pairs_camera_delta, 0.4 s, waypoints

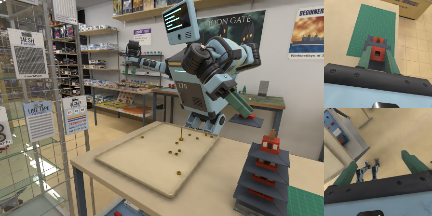R -240 -247 1218, -16 98 14, -58 -21 78, 110. L 228 8 444, 61 75 -26, -58 19 -79, 33. Base. Camera 386, 3 -97 -25

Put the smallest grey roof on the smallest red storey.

R: position x=+0 y=+0 z=+0 | L: position x=+35 y=+9 z=-26 rotation rx=+0.0 ry=+0.1 rz=+0.0 grip=-33 | base forward=+0 left=+0 turn_left=+0.0
